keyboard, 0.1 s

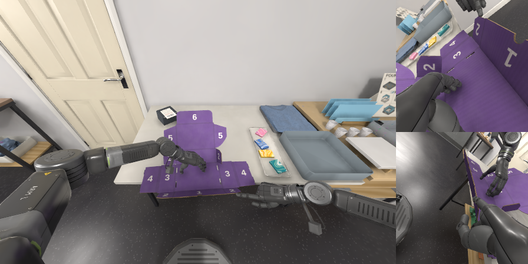R 261 607 204, -9 100 4, -94 -10 34, 0, tips 32 78 95, 24 146 94, 5 40 64, -10 38 59, -22 37 54. L -28 613 366, 2 100 1, -99 2 -11, 96, tips 16 8 122, 21 -106 124, 4 -107 126, -13 -107 122, -28 -105 102. Base. Head 0 41. Camera 1409, 0 68 73, 100 0 0

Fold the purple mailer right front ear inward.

R> index 4 0 0 L> middle 0 0 -1
